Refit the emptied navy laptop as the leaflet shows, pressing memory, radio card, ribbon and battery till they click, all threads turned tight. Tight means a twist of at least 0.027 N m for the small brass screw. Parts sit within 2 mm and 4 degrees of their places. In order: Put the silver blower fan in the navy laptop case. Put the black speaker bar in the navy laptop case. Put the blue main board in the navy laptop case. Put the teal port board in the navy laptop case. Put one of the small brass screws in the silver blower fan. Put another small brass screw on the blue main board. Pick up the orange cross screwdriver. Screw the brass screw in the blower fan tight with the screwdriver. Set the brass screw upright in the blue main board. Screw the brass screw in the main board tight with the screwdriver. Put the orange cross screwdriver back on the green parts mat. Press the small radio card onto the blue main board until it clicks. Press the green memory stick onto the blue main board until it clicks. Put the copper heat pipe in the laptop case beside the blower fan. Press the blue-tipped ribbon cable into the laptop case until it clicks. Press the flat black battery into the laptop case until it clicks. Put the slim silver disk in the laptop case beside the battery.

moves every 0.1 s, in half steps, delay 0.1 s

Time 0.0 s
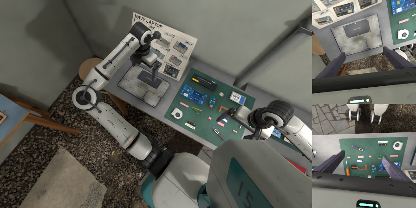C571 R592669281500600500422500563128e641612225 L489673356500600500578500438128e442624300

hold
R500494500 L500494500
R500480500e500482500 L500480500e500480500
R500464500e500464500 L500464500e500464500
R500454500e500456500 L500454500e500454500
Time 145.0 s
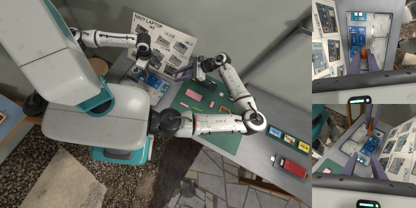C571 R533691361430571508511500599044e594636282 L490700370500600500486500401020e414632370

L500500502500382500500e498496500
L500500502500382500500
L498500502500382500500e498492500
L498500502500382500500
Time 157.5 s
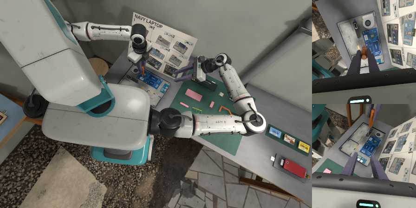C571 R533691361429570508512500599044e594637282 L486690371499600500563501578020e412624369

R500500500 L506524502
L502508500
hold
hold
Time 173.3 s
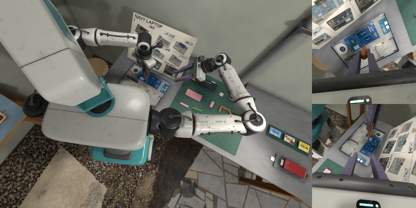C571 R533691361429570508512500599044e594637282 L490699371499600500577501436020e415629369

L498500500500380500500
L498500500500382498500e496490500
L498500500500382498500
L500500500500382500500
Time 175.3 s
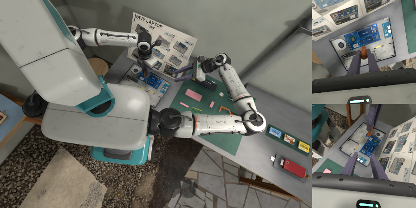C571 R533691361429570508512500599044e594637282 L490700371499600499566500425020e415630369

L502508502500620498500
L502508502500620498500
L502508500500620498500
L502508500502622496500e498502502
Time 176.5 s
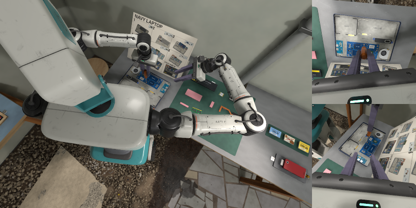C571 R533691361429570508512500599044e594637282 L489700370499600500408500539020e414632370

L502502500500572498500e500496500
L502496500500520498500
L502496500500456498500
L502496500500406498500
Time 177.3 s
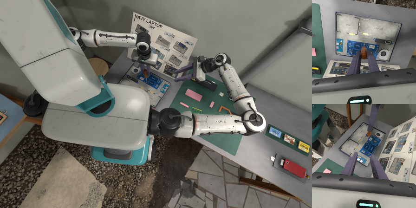C571 R533691361429570508512500599044e594637282 L490700370500600500401500513020e414632370

L500500500500382500500
L500500500500382500500e500494500
L502500500500382500500
L502500500500382500500e504488498
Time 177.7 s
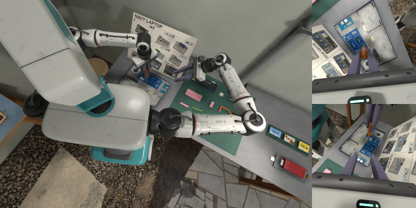C571 R533691361429570508512500599044e594637282 L490700371500600500428500430020e414631369

L500500502500382500500
L500498502500382500500
L500498502500382500500
L500500500500382500500e502490498
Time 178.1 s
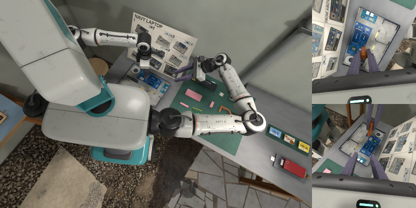C571 R533691361429570508512500599044e594637282 L490699371500600501520501402020e415629369

L500500500498382500500
L498500500498382500500
L498500502500382500500
L498500502500382500500e498490500
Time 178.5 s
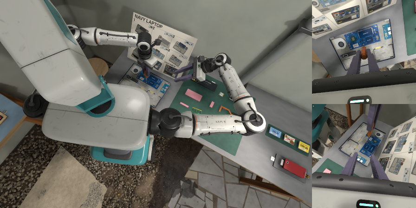C571 R533691361429570508512500599044e594637282 L490699371500600500583500445020e415628369

L498500500500382500500
L498500500500382500500e496490500
L498500500500382500500
L500500500500390500500e500488498
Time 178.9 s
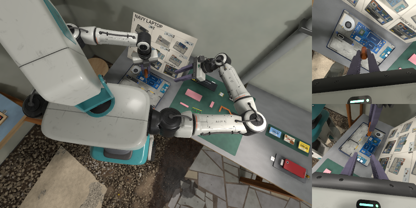C571 R533691361429570508512500599044e594637282 L489700371500600500595500531020e415626369

L500506498500430500500
L500508498
L500506500
L500506500500500500500
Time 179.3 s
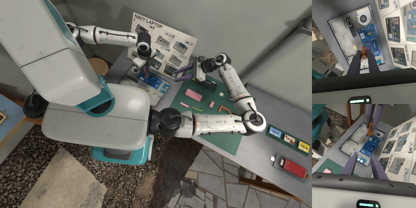C571 R533691361429570508512500599044e594637282 L489700371500600500566500575020e415625369

hold
hold
L500508500500552500500
L500508502500602500500
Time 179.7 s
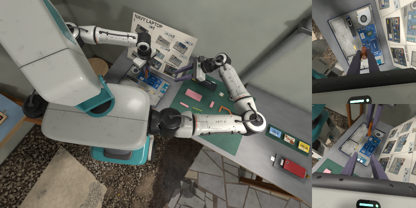C571 R533691361429570508512500599044e594637282 L489700371500600500569500572020e415626369

L500508502500618500500e498512502
L500508502500620500500e498508502
L502510502500620500500e502508500
L502514502500620500500
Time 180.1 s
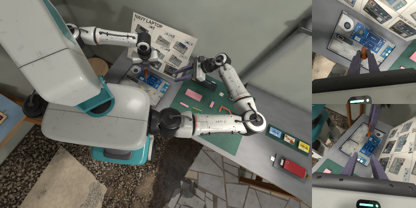C571 R533691361429570508512500599044e594637282 L490700371500600500600500504020e415627369

L502516502502622500500
L502520500502622498500
L502522502500620498500e500514502
L502526502500620498500e498512502
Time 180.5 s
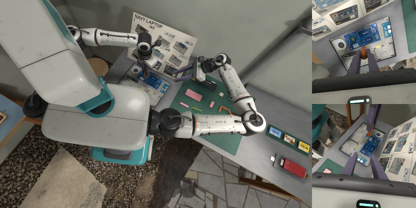C571 R533690361430570508512500599044e594637282 L490700371499600500557500418020e416629369

L502528502500622498500e496514502
L502532500502622496500
L502534500500620496500
L500536502500620498500
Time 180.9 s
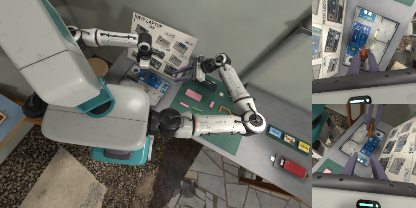C571 R533691360430570508512500599044e594637282 L490700370499600500482500402020e416630369

L500536502500622498500e492522504
L500538502500622498500e490518503
L500536502498622498500e494516502
Re500504500 L500536502498622498500e490520501
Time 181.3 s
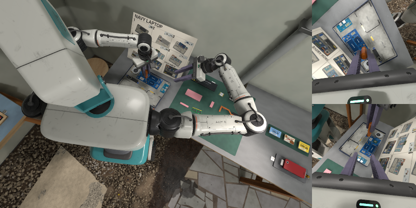C571 R533690360430570508512500599044e594636282 L490700370499600500412499452020e416631369

L500536502498622496500e492520504
Re500494500 L498536502500622496500
L498536504500622498500
L500536504500614498500
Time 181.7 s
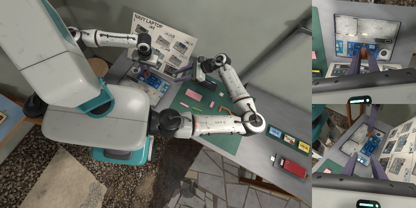C571 R533690360430570508512500599044e594637282 L489700370500600500413500549020e415631369

L500536504498572498500
hold
L502536502500506498500
L502536500500504498500
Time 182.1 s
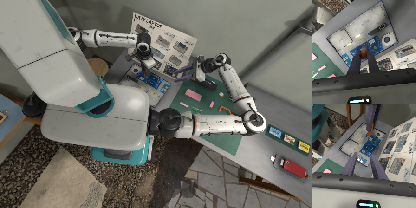C571 R533690360430570508512500599044e594637282 L489700370500600500440500580020e415632369

hold
hold
L500520500
L500510500
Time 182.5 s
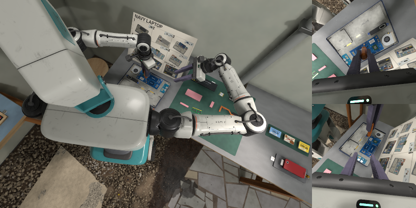C571 R533690360430570508512500599044e594637282 L489700370499600500441499581020e415631369

L500506500
hold
hold
L502506500
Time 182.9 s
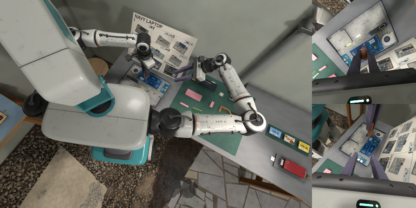C571 R533691361429570508512500599044e594637282 L489700371500600500441500581020e414632370

hold
L502502500
L502484500
R492500502 L498464500500498496500
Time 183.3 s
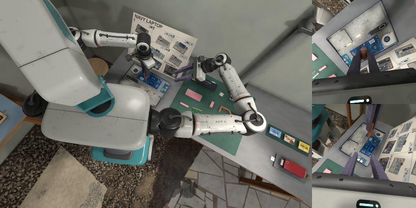C571 R533691361429570508512500599044e594637282 L489700371500600500441500581020e414631370

R462496504 L484456499499488488500
R429492508 L468466498495476478500
R405488511 L448490499490464467500
R395486512 L434510498484456459500e342542499
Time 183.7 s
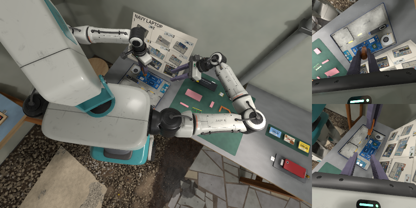C571 R525690362429570508512501599044e594637284 L486692370509600499434507575020e404630371

R391484514 L428516498480454457500
R391484514 L430516498476456457500
R391488512e482500577 L436516496472458458500
R393492512e477496579 L444512499470458460500
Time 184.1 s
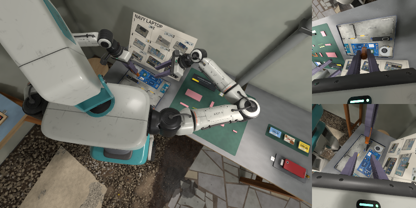C571 R501686365430571508512501599044e592639298 L471695370542591495421539546020e368641366

R399504512 L456506499468462460500
R409518511 L468504500470468464500
R431526508 L484502501481482481500
R456528503
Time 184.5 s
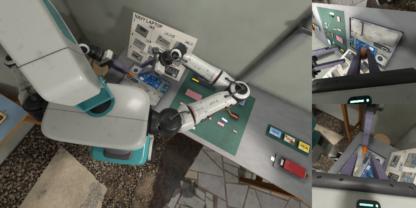C571 R479687367430571508511501599044e585639315 L461697370569572492429569511020e344651350

R482518503
R496506502
R500502500
hold
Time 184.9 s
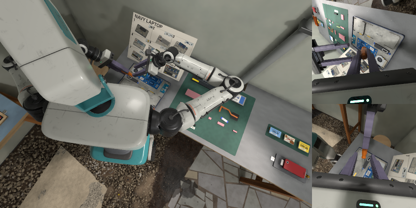C571 R473691368429570508512500599044e583641320 L461697370570571491430571508020e343652348

hold
hold
L500500498
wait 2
R498502500
R486514503
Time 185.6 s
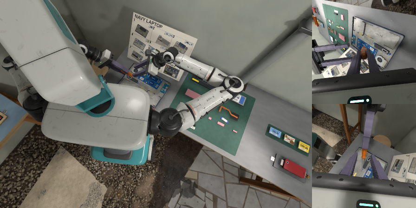C571 R473691368429570508512500599044e583641320 L461697369570571491430571508020e343652348

R472528506500500498500
R465534508 L500502500
R466534506 L500502500500500498500
R470530504e478508527
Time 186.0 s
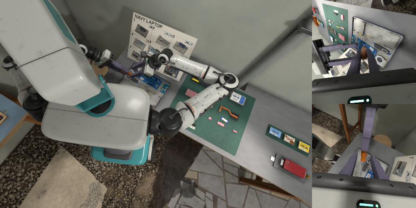C571 R466698369430571508512500599044e578644327 L461697369571570491430571508020e343652348

R476524503e483504521
R488512501500500500500
hold
R500500500
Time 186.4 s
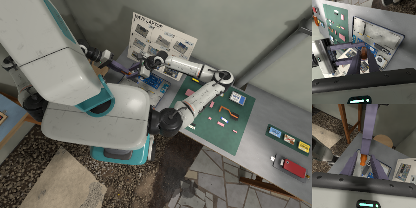C571 R463701369430571508511501599044e576644329 L461697369571570492430571508020e343652348

R500500500500500500466
hold
hold
hold
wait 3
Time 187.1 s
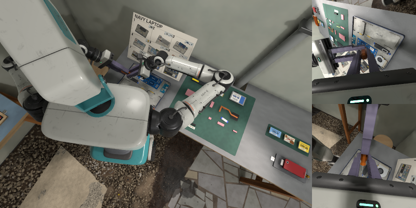C571 R463701369430571508511501599021e576644329 L461697369571570492430571508020e343652348

hold
L500500498500500500522
hold
hold
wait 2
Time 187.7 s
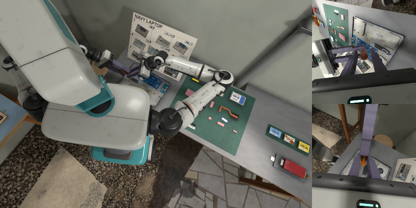C571 R463701369430571508511501599020e576644329 L461697369571570492430571508042e343652348

R500500500
L490490501
L476474505
R512500495498502500500 L460460506
R535502488492506498500 L450450505
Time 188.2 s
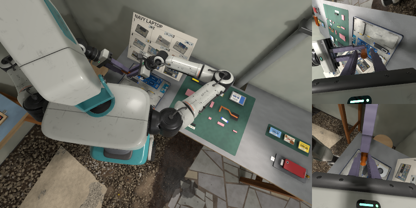C571 R463701370430571508511501599020e576644329 L458694370571570492430571508042e341651347

R563504482486512495500 L436456504500500504500
R588506475482520491500 L420476501501500512500e464468460
R600508470479522489500 L408492501501500518500e466468458
R604508468477524489500 L398496500503500524500e468472456
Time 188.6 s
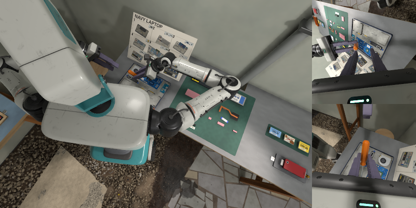C571 R476702366434574508521509597020e583643319 L444686371568573493427568508042e333645339

R606508468479524489500 L394498500502500528500e472474458
R606508466479524489500 L394498500502502530500
R606508466479526489500 L392498500502500532500
R606508468479526489500 L392496502504500532500
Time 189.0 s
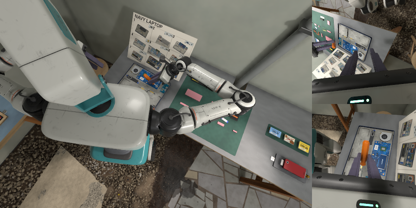C571 R499704359441580507540521589020e591639301 L421685370553585494416553509042e327639329

R608508468481526489500 L392496502504500530500
R608508468481526489500 L392496502502500530500
R608508468481526489500 L390494502502500532500
R608508468483526487500 L390494502502500532500
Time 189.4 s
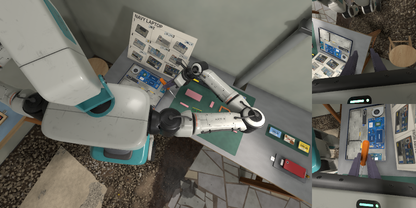C571 R522705351449586506559530575020e594637283 L397684370532595497406533510042e323636321

R608508468485528487500 L394494502504500530500
R608506468485528487500 L402494500504500530500
R608506468485528489500e495498454 L416494501502500528500
R606508468485528489500e494500460 L434496502501500520500
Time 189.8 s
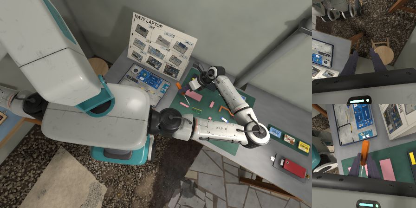C571 R546707344458590505575532557020e593635269 L374682370511599499401511511042e321635315

R606508468485530487500e494500464 L458498502501500512500
R606506468487530487500e494500470 L480500501
R608506470489530487500 L496500500
R608508470489530487500
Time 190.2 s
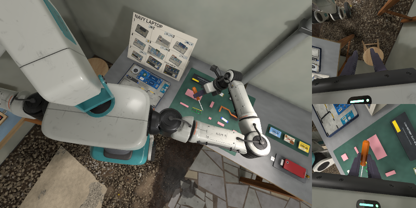C571 R570708337466594504589531535020e591635260 L364682370501600500401501511042e321635312

R606508468489530487500
R606506468491530487500
R608506468491530485500
R608506468491530485500e502504500
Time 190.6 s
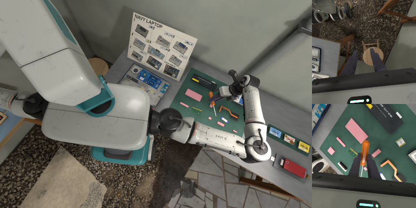C571 R593710330475597503596525511020e590634257 L364681370501600500401500511042e321635312

R606506468493530488500
R606506468493530488500
R608506468493532486500
R608506470495532486500
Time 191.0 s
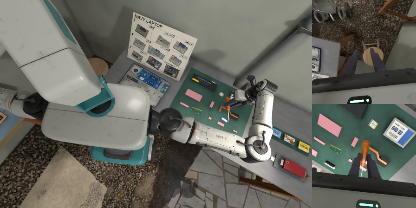C571 R617711323484599501598516487020e590634258 L365681370501600500401500511042e321635312

R606510470497530486500
R606518470497530486500
R592536475497528486500
R565558484497524488500
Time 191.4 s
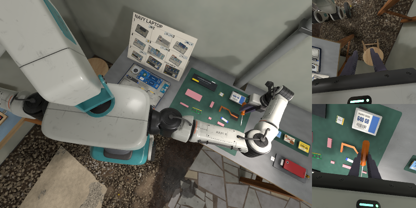C571 R641714316494600501593506463020e592634264 L365681370501600500401500511042e321635312

R539566490498516492500
R518560497
R506544500
R500528502500500498500
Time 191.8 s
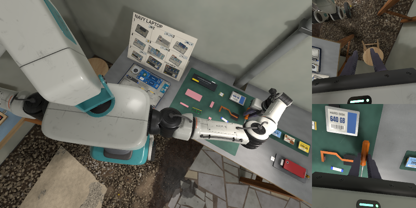C571 R651726313499600500588501452020e593636271 L365681370501600500401500511042e321635312

R498520502
R498516502
R500510500
hold
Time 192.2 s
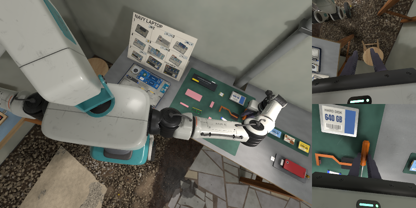C571 R650732313500600500588500452020e593637273 L365682370500600500401500511042e321635312

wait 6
R500502500
R500500500500500500510
hold
hold
L500500502
hold
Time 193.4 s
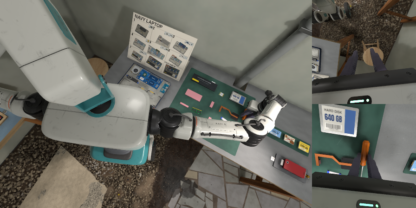C571 R651732313500600500588500452030e593637273 L365682370500600500401500511042e321635312

hold
R500496500
R500478500
R498458502
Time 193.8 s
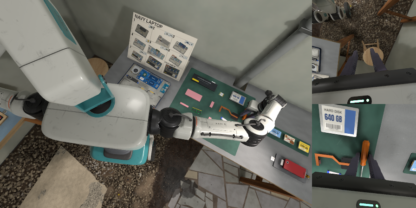C571 R651731313500600500588500452030e593637273 L365682371500600500401500511042e321635313

R487452513
R474458531500504500510
R459474550
R446488567500504500500
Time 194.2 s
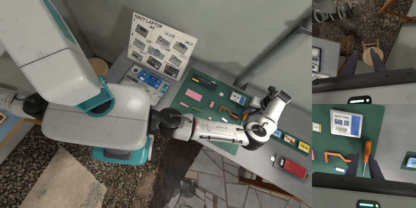C571 R648722317500600500587500451030e593635269 L365682371500600500401500511042e321635313

R440496575500504500500
R438498575500504502500
R438500575500506502500
R440502573
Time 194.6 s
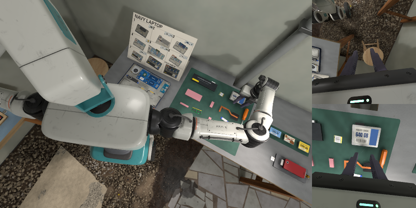C571 R635720332500600500585500448040e593636272 L365682371500600500401500511042e321635313

R442502569500504500500
R448506563500504500500
R461512550502504500500
R474518533
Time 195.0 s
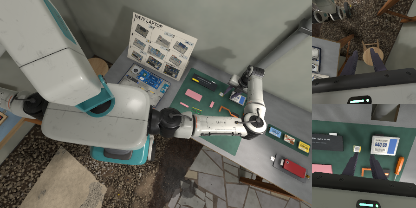C571 R622721347500600499584499445040e594638280 L365682371500600500401500511042e321635313

R485512515
R494504506
hold
hold
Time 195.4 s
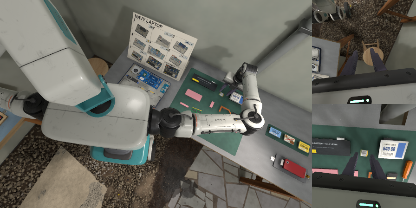C571 R619723352500600500583500444040e594638283 L365682371500600500401500511042e321635313

R502522500500502502500
R502542500
R500542500
R500528500
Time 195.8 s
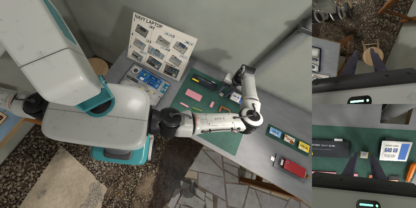C571 R619730352499600500582500443040e593640285 L365682371500600500401500511042e321635313

R500516500
R500512500
hold
hold
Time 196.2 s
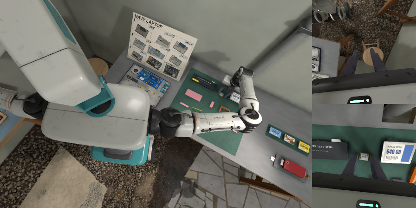C571 R619732352499600500582500443040e593640286 L364682371501600500401500511042e321635313

hold
R500502500500500500480
hold
hold
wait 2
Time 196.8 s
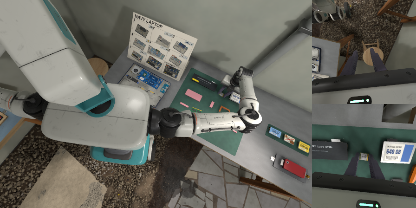C571 R619732352500600500582500443029e593640285 L365682371501600500401500511042e321635313

hold
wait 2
R498494502
R498480502
R490456501
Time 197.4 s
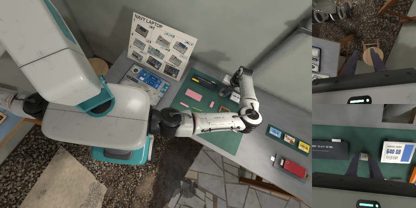C571 R619732352500600500582500443029e593640285 L365682371500600500401500511042e321635313

R476438503
R444446507
R411466513
R395484516500498500500
